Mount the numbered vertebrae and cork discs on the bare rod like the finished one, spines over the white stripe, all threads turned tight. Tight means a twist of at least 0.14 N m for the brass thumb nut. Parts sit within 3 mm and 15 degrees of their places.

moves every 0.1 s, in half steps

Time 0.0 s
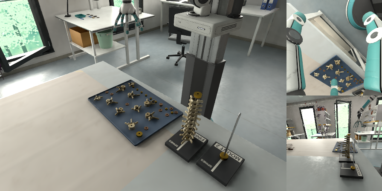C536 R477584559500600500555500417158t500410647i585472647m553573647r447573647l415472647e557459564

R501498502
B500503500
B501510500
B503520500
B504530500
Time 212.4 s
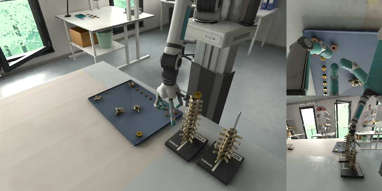C536 R527643422500600500403500523022t500481633i612463629m511516632r489515633l389464631e552491465

R500536503
R501540502
R501530502
R501524504
R501522504
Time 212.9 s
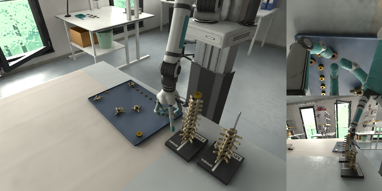C536 R527652422500600500403500523022t500481633i612463629m511516632r489515633l389464631e550498461

R501518504
R501512502
R500506503
hold
Rt500503501m499498501r502498501l499499498
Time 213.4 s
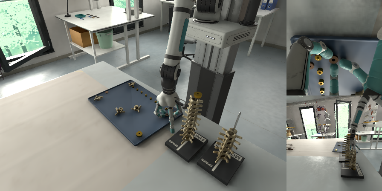C536 R527654422500600500403500523021t500481632i612463629m511515632r489515632l389464631e549500460

Rt500504501m498497501r503497501
Rt500504501
Rt500499501m498496501r500501501
Rm498496501
Rm499498500
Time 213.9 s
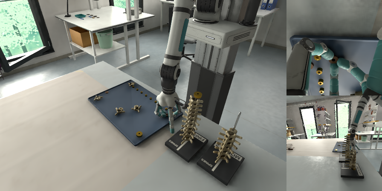C536 R526654422500600500403500523014t500484632i612463629m508511632r490513632l392464633e549500460

R504506505t500502500i499500501m501500500r501499500l496499497
Rt500504498i496501503m500500499r502497499l499500499
Ri495502505l501501501
Rt500503499i494502505l504501503
R501502504i495502504r501497499l506502505
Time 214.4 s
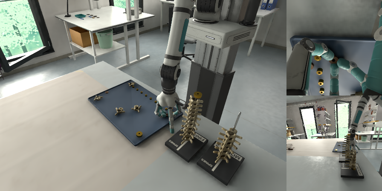C536 R527654422500600500403500523014t500485631i608465633m508512631r491513632l392465633e549500460

R501494504i494502505m499498499l506502505
R501486504t500504498i494502504l506502505
R501474504i494502504l506502504
R501468504i494502504r502497498l503501502
R501468502t500504497i493502504m498497498r502496497
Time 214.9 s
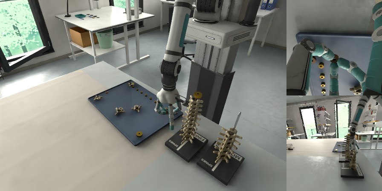C536 R527649422500600500403500523013t500486632i599468640m508512632r491512632l400467640e550496462

R503478503i493502504l503501502
R500488503i493502504l504502503
R500496503i494502503
hold
Rr503496498
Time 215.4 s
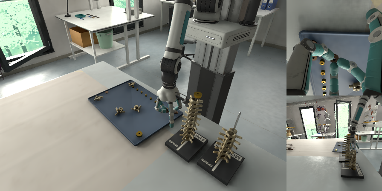C536 R527647422500600500403500523013t500486632i590471644m508511632r491512632l404469642e551494463

R501486502l499499499
R500466503
R500446503
R503430503r502496497l501500500
R503414500
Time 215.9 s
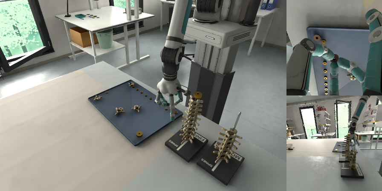C536 R527634422500600500403500523013t500486632i590471644m509511632r491512633l404469642e554487468

R503400497m497498498l503501501
R506392498l504501502
R505390496
R505392496t500504498r503496497l505502502
R506392495
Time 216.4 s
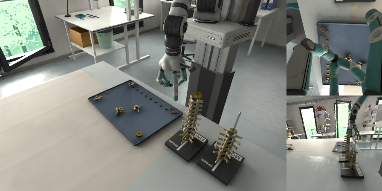C536 R528608420500600500403500523013t500486632i590471644m508512632r491512632l408470644e563471481

R514394486
R522402471
R537426451
R551456431
R559482418
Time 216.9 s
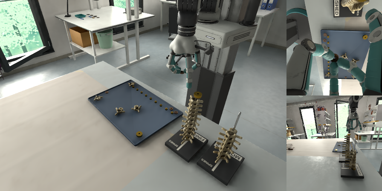C536 R538586407500600500403500523013t500486632i590471644m508512632r491512633l411471645e571466486

R564498415500498500500
R564504415
R564504417
R563502416
R563504416
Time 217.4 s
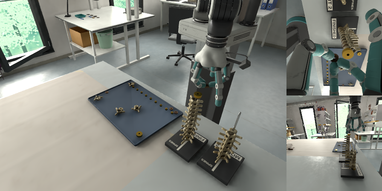C536 R555587382500600501402499522013t500486632i590471644m508512632r491512633l411471645e575474471

R562504419499498498500
R561504420
R554502428
R546502440
R535500455
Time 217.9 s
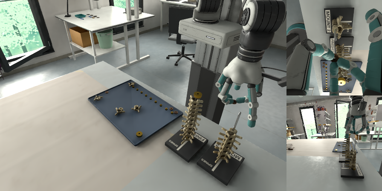C536 R569589362500600501402500521013t500486632i590471644m508512632r491512633l411471645e580487458

R527500467498498501500
R517498480
R509498495
Rt500504497m497497498r504497497
hold
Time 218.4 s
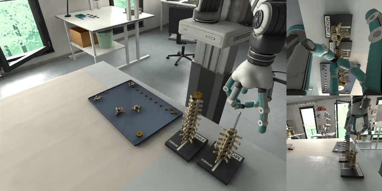C536 R572589358499600500402499520013t500486632i590471644m508512632r491512633l411471645e582492454

hold
hold
R503508500
R503518497
R503520500500490500500
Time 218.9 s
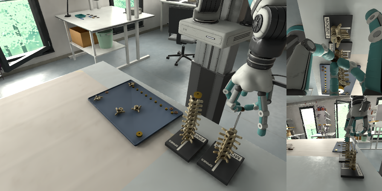C536 R573592358500600500402499519013t500486632i590471644m508512633r491512633l411471645e582493453

R500514503499476498500
R501508504499456498500
R501504504500440500500
R501502504500432500500
R500502503500432500500
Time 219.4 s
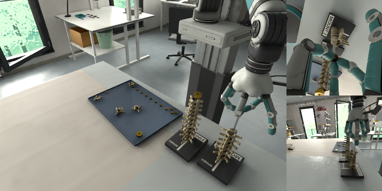C536 R573594358500600500405500470013t500486632i590471644m508512633r491512633l411471645e582494453

R500504503498436501500
R500504503498444501500
R501500504500466500500
hold
R500498503
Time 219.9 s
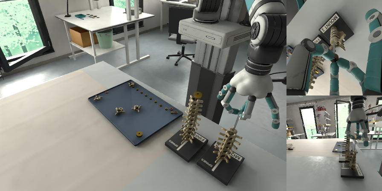C536 R573595358500600500420500441012t500486632i590471644m508512633r492512632l411471645e582494453

hold
R500500503
R500518503
R500542503m498496497
R500560503
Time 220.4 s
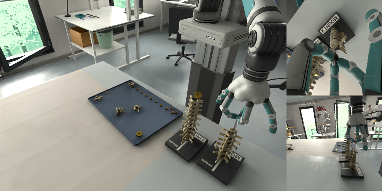C536 R573602358500600500419500441012t500486633i590471644m508512633r492512632l411471645e582496451

R500566503
R501558504
R501542504t500504498m498497498r502497498
R501520504t500501499m499499499r501499499
Rt500499500m500501500r500501500
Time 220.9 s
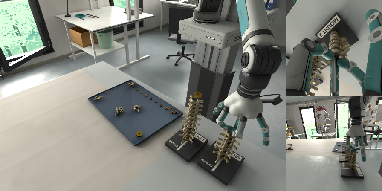C536 R573614358500600500419500441012t500485633i590471644m508512633r492512632l411471645e582502448

hold
Rt500499500m501501500r499501500
Rt500497500i509497496m503503500r497503500l491497495
Rt500496500i515495491m503503500l487496493
Ri515495490l483494490
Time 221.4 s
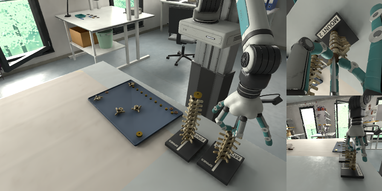C536 R573613358500600500419500441018t500483633i597468641m510514632r490514632l405469642e582502448

Ri512496491l487496492
Ri510497492l490497492
R500496503t500499500m501501500r499501500l493498494
R500486503t500496500i505499496m503504500r497504500l495498495
R500474503
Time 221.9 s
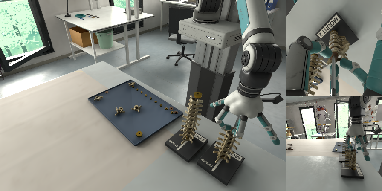C536 R573612358500600500419500441026t500479633i612464630m512517633r488517632l389464630e582502448

R501478504l498499498
R501490504m501501500
hold
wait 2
Rt500493506m504505506r496505506
Rt500477514m515521515r485521515
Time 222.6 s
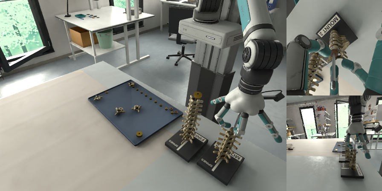C536 R573610358500600500419500441032t500476634i613464629m514519634r486520633l387463629e582501449

Rt500453516m527538516r473537516
Rt500444509m534547509r466546509
Rt500456501m525534501r475534501
Rt500475497m515520497
Rt500490497m507509497r493509497
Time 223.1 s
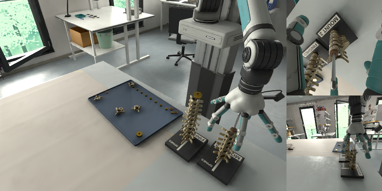C536 R573610358500600500419500441154t500413648i613464629m550568648r451568648l387463629e582501449

hold
R501494504t500502499m500501499r500500499
R501478504t500506500m497496500r503495500
R500458503t500509500m495493500r506492500
R500438503t500510500m494492500r506492500
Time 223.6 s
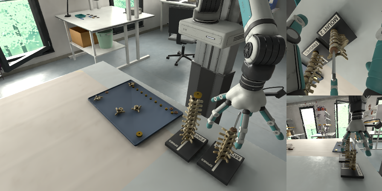C536 R573606358500600500419500441152t500416647i613464629m550568647r451567647l387463629e582498450

R501422504t500510500m494492500r506492500
R500408506t500508500m494492500r506492500
R492404509t500506500m494492500r507491500
R464428528500496500500t500505500m494492500r507491500
R432464550500492500500t500506500m494492500r507491500
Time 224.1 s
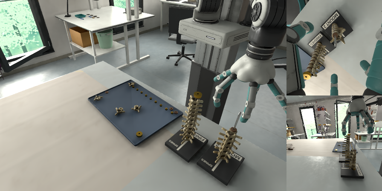C536 R569584360500600500420499440123t500428647i613464629m541556647r461554647l387463629e581488457

R415488564500492500500t500507500m494492500r507491500
R412496566500492500500t500508500m494491500r507491500
R414498565500492500500t500508500m494491500r507490500
R415498564500492500500t500508500m494491500r507490500
R414498565501492502500t500508500m493491500r507490500
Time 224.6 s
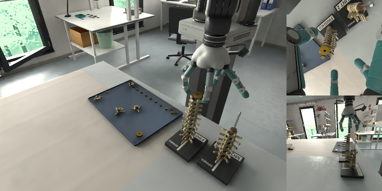C536 R546583377500600499425500434094t500439647i613464629m532544647r470541647l387463629e572479467

R412498563501490502500t500508500m493490500r507490500
R412498563500490500500t500509500m493490500r506491500
R414498565500492500500t500510500m493490500r503495500
R414498565501492502500t500511500m496495500r503496500
R414498565501492502500t500511500m497496500
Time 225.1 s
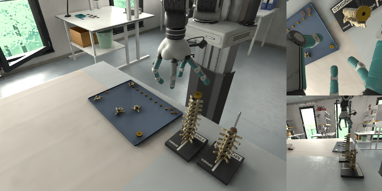C536 R524583392500600499430500428068t500452647i613464629m523532647r478530647l387463629e563475476

R414498565501492502500t500508500r501499500
R414498565500492500500t500505498i498500501m496494498r503495498l501501502
R414498565500492500500t500501500i500499500m499499500r500500499l499500500
R414500565501492502500t500503500
R415508564501492502500t500505499i499500501m498498499r502498499l502500501
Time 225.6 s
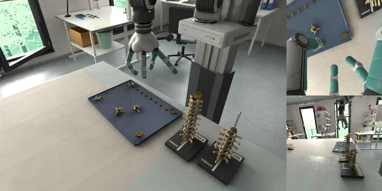C536 R497583410500600500437500422056t500461646i613463629m520528647r480528646l387463629e554474482

R418522561500492500500t500510497i495502504m495494497r505494498l505501504
R427546553500492500500t500501500i500501500m501501500r499501501l498499498
R439568546501494502500i502500498l496499496
R453586534500496503500l496499497
R465594527l497499497
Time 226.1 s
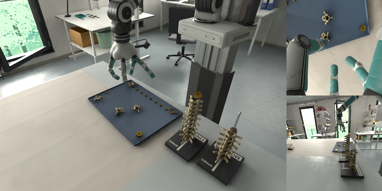C536 R479598423500600500442500418054t500465646i612464630m520528647r479528646l389464631e542482483

R472598523500498500500
R472598523500496500500
R472594523
R475588523498498501500
R480578520
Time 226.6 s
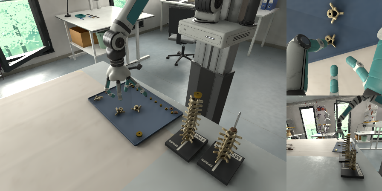C536 R472622428501600500444501417055t500465646i613464629m521529647r479529647l387463629e531496479

R483564517500498503500
R485548513
R489534509
R495518507
hold
